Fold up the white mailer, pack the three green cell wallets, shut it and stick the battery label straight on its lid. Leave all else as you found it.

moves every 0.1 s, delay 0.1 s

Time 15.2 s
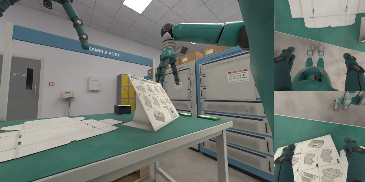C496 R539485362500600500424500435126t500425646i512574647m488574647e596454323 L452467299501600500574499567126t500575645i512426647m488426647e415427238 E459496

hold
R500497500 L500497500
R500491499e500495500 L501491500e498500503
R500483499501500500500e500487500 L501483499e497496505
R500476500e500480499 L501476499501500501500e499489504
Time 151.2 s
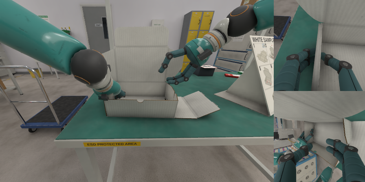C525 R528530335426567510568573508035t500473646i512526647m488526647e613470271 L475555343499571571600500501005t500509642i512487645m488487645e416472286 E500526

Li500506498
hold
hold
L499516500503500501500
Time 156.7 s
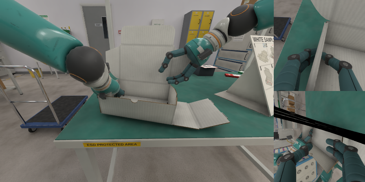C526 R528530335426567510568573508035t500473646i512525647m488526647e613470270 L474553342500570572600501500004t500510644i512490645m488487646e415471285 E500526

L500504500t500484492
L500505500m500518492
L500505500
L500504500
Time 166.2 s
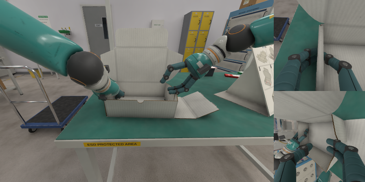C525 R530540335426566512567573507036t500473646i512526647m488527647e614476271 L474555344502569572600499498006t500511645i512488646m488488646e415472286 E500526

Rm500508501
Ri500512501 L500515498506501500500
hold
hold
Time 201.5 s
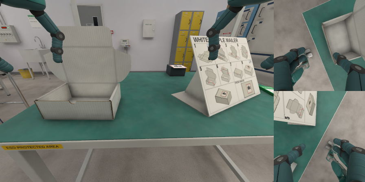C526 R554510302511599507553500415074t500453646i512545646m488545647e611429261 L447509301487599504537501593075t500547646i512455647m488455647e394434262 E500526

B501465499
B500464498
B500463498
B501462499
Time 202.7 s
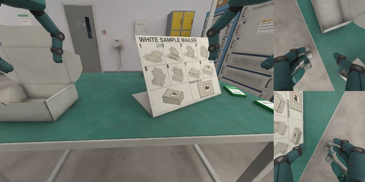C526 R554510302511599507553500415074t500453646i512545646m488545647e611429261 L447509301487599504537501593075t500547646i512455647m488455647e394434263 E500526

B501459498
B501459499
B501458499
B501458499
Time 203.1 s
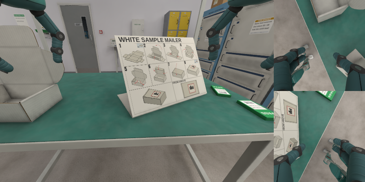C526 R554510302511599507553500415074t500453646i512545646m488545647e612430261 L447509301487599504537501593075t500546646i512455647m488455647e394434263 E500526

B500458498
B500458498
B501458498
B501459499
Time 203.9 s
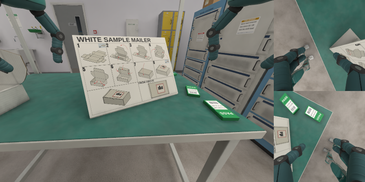C526 R554510302512599507553500415074t500453646i512545646m488545647e612430261 L447509301487599504537501593075t500546646i512455647m488455647e394434263 E500526

B501459498
B501459499
B501460499
B501461499
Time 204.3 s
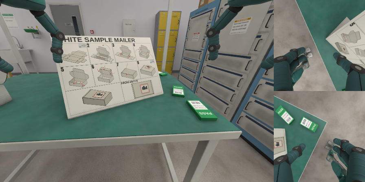C526 R554510302511599507553500415074t500453646i512545646m488545647e612429261 L447509301487599504537501593075t500547646i512455647m488455647e394434263 E500526

B501461499
B501461499
B501461498
B501462498
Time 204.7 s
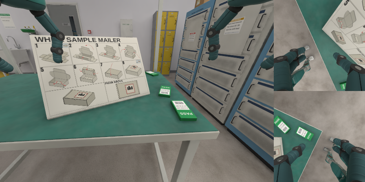C526 R554510302511599507553500415074t500453646i512545646m488545647e612429261 L447509301487599504537501593075t500547646i512455647m488455647e394434263 E500526

B500463499
B500464499
B501464499
B501465499
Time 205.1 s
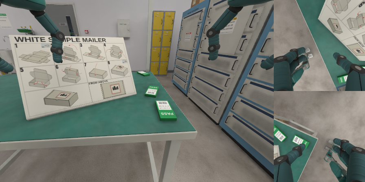C526 R554510302511599507553500415074t500453646i512545646m488545647e611430261 L447509301487599504537501593075t500547646i512455647m488455647e394434263 E500526

B501466499
B501467498
B501467498
B500468499
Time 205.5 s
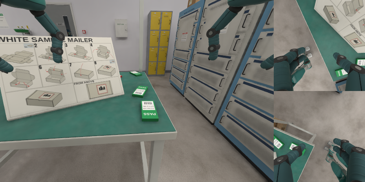C526 R554510302511599507553500415074t500453646i512545646m488545647e611430261 L447509301487599504537501593075t500547646i512455647m488455647e394434263 E500526

B500469499
B501470499
B501471499
B501472499
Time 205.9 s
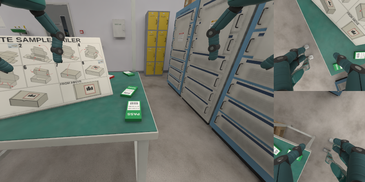C526 R554510302511599507553500415074t500453646i512545646m488545647e611430261 L447509301487599504537501593075t500547646i512455647m488455647e393434263 E500526

B501473499
B500474499
B500476499
B501477499
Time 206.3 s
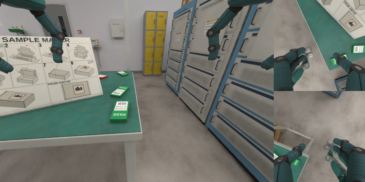C526 R554510302511599507553500415074t500453646i512545646m488545647e610430261 L447509301487599504537501593075t500546646i512455647m488455647e393434262 E500526

B501478499
B500478500
B500480500
B500481499
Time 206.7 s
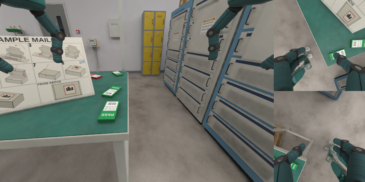C526 R554510302511599507553500415074t500453646i512545646m488545647e610429261 L447509301487599504537501593075t500547646i512455647m488455647e393434262 E500526

B501482499
B501483499
B500485500
B500487500
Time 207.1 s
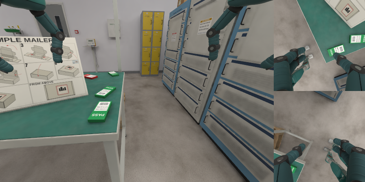C526 R554510302511599507553500415074t500453646i512545646m488545647e610429261 L447509301487599504537501593075t500547646i512455647m488455647e393434262 E500526

B500488500
B500489499
B500490499
B501491500
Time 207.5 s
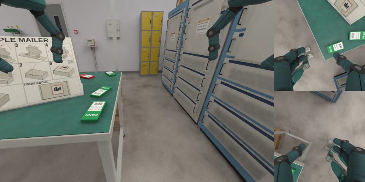C526 R554510302511599507553500415074t500453646i512545646m488545647e610430261 L447509301487599504537501593075t500547646i512455647m488455647e392434263 E500526

B501493500
B500494500
B500496500
B500497500
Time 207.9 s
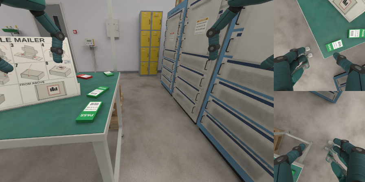C526 R554510302511599507553500415074t500453646i512545646m488545647e609429261 L447509301487599504537501593075t500547646i512455647m488455647e392434262 E500526

hold
B500499500
B501498503
B502495506
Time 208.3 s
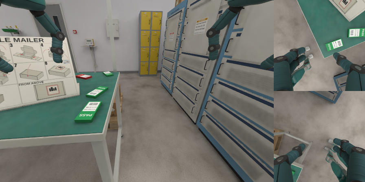C526 R554510302511599507553500415074t500453646i512545646m488545647e609429261 L447509301487599504537501593075t500547646i512455647m488455647e392434262 E500526

B503492510
B505490513
B506488517
B507485520
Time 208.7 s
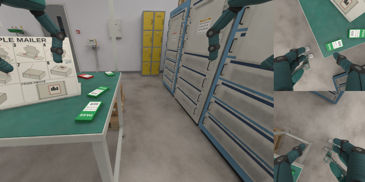C526 R554510302511599507553500415074t500453646i512545646m488545647e610430262 L447509301487599504537501593075t500547646i512455647m488455647e392434262 E500526

B509483523
B510481526
B511479529
B512476532
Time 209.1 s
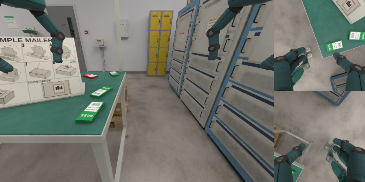C526 R554510302512599507553500415074t500453646i512545646m488545647e610430263 L447509301487599504537501593075t500547646i512455647m488455647e392434262 E500526

B513474535
B514473538
B515471540
B516469542
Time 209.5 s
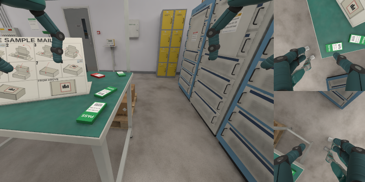C526 R554510302512599507553500415074t500453646i512545646m488545647e610430263 L447509301487599504537501593075t500547646i512455647m488455647e392434262 E500526

B517467544
B517466547
B518465548
B519464550
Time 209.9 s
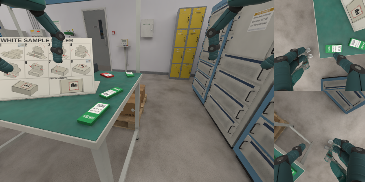C526 R554510302512599507553500415074t500453646i512545646m488545647e610430264 L447509301487599504537501593075t500547646i512455647m488455647e393434261 E500526

B520463551
B520463552
B520462553
B521461554
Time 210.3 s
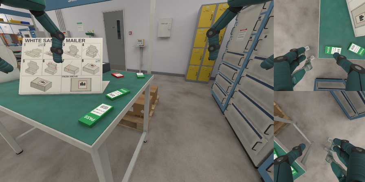C526 R554510302511599507553500415074t500453646i512545646m488545647e610429264 L447509301487599504537501593075t500547646i512455647m488455647e393434261 E500526

B521460554
B521460554
B521461555
B521461555
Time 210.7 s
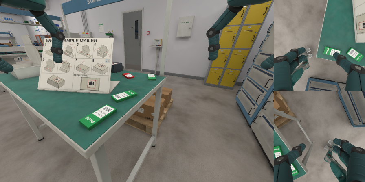C526 R554510302511599507553500415074t500453646i512545646m488545647e610430264 L447509301487599504537501593075t500546646i512455647m488455647e392434261 E500526

B521461554
B520461553
B520462552
B520463551
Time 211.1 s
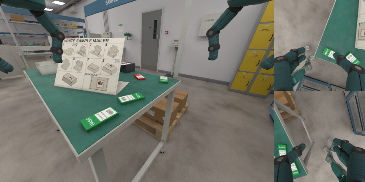C526 R554510302512599507553500415074t500453646i512545646m488545647e610429264 L447509301487599504537501593075t500547646i512455647m488455647e393434261 E500526

B519464550
B518465548
B517466546
B517468545
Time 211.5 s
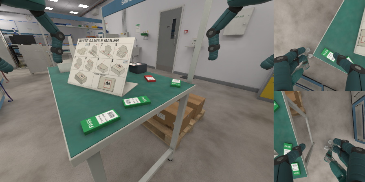C526 R554510302512599507553500415074t500453646i512545646m488545647e610429264 L447509301487599504537501593075t500546646i512455647m488455647e393434261 E500526

B516469543
B515470540
B514472538
B513474535
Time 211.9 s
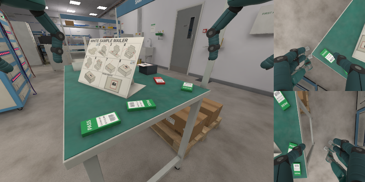C526 R554510302512599507553500415074t500453646i512545646m488545647e610429263 L447509301487599504537501593075t500546646i512455647m488455647e392434261 E500526

B512476533
B511479530
B510481527
B509483523
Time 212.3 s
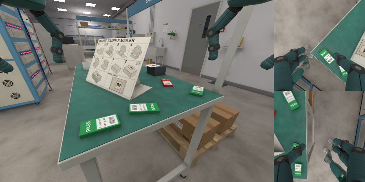C526 R554510302511599507553500415074t500453646i512545646m488545647e609429262 L447509301487599504537501593075t500547646i512455647m488455647e392434262 E500526

B508485520
B506487517
B504490514
B503493510
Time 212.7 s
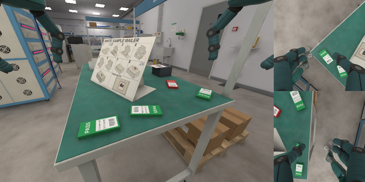C526 R554510302511599507553500415074t500453646i512545646m488545647e609429261 L447509301487599504537501593075t500547646i512455647m488455647e392434262 E500526

B503495506
B502497503
hold
hold
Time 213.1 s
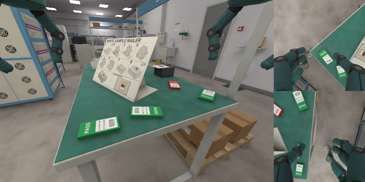C526 R554510302511599507553500415074t500453646i512545646m488545647e609429261 L447509301487599504537501593075t500546646i512455647m488455647e392434262 E500526

hold
hold
hold
R506503508500499500500 L511502503500498500500
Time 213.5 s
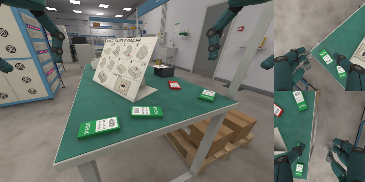C526 R554510302511599507553500415074t500453646i512545646m488545647e609430261 L447509301487599504537501593075t500547646i512455647m488455647e392434263 E500526

R511505516500497500500 L523505507500496500500
R517508525500496500500 L535508511500494500500
R522511532500495500500 L544510514500492500500
R527513539500494500500 L554512517501491500500e551503531
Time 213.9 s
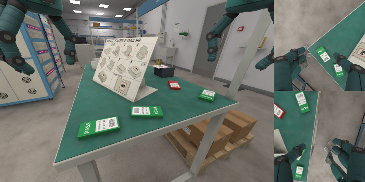C526 R560512310511599508557500418074t500453646i512545646m488545647e611433262 L458512305487599503531501595075t500546646i512455647m488455647e404435272 E500526

R530514544500493500500 L560513519501490500500
R532515547501492500500 L563513520501489500500
R533515549501492500500e493514513 L564514520501489500500
R533516548501492500500 L563515519501489500500
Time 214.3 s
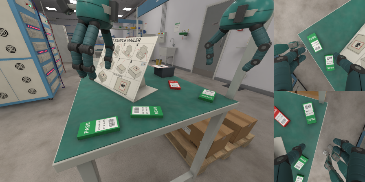C526 R573518330510599509566500425074t500453646i512545646m488545647e609440267 L484517313486599501516501599075t500547646i512455647m488455647e431440284 E500526

R531516547501492500500 L561515519501489499500
R527520539501493500500 L555518517501491499500
R520524530501495500500 L546521514501492500500
R511525518501497500500 L528525509
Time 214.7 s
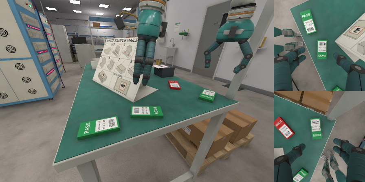C526 R585527348509599510574500432074t500453646i512545646m488545647e604450275 L509524321486599499501501600075t500547646i512455647m488455647e456450287 E500526

R505523508 L512525504501498499500
R501514503 L502516502
L499506501
hold
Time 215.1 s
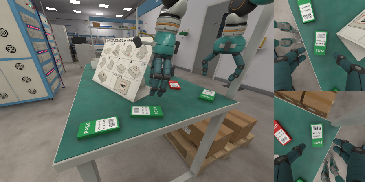C526 R587534352509599510575500434074t500453646i512545646m488545647e603454277 L514532323486599499497500600075t500547646i512455647m488455647e460455287 E500526

hold
hold
hold
R500499500 L499499500
hold
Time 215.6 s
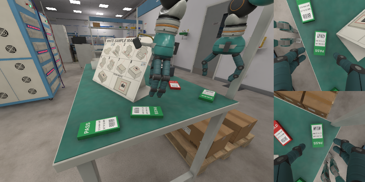C526 R587534352509599511575500434074t500453646i512545646m488545647e603454277 L514533323486599500497500600075t500546646i512455647m488455647e460455287 E500526

R499499500
L500499500
hold
hold
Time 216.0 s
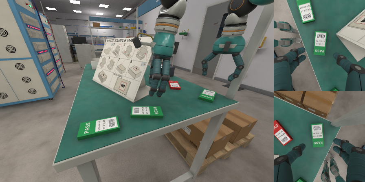C526 R587534352509599511575500434074t500453646i512545646m488545647e603454277 L514532323486599500497500600075t500547646i512455647m488455647e460455287 E500526

R499511501 L498511501
R498524502 L497523503500501500500
R497536504500499500500 L496534503
R496539504 L497537504500502500500
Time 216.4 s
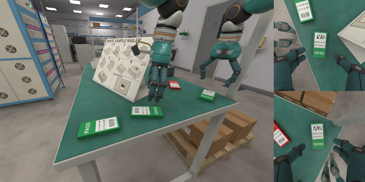C526 R586543352509599511575500434074t500453646i512545646m488545647e601459278 L513541324486599500498500600075t500547646i512455647m488455647e460460288 E500526

R497537502 L498536502
R499531501 L499531501
R500524501 L500524500
R500518500 L500518500
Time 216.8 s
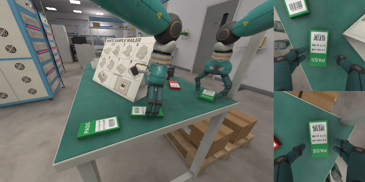C526 R586557353509599511575500434074t500453646i512545646m488545647e598468281 L512554325486599500499500600075t500546646i512455647m488455647e462469288 E500526

R500510500 L500510499
hold
R500502500
hold
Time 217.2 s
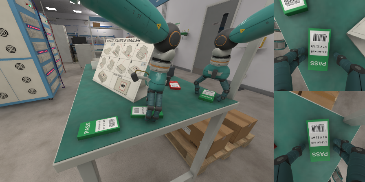C526 R586559353509599511575500434074t500453646i512545646m488545646e598469281 L512557324486599500499500600075t500547646i512455647m488455647e462471288 E500526

Rt500504500i500495500m500496500 Lt500497500i500504500m500504500
Rt500512500i500488500m500488500 L500501500t500490500i500512500m500512500
R500501500i500488500m500488500 L500502499i500512500m500512500
R500501500500499500500t500512499i500488500m500488500 Lt500489500i500512500m500512500
Rt500505500i500495500m500489500 Lt500499499i500501500m500501500
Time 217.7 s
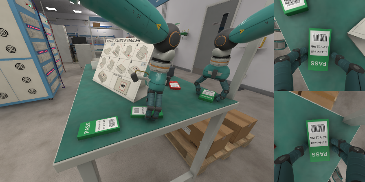C526 R586559353509599511576500434055t500463646i512535646m488537646e598469281 L512557324486599500500500600058t500538646i512465647m488463647e462471288 E500526

R499501501500500500500t500499500i500501500m500495500 Lt500495498i500504499m500505499
Rt500503499i500498499m500499500 Lt500488497i500509498m500508499
Rt500511498i500493499m500495499 Lt500483496i500514497m500512498
Rt500517496i500487498m500490498
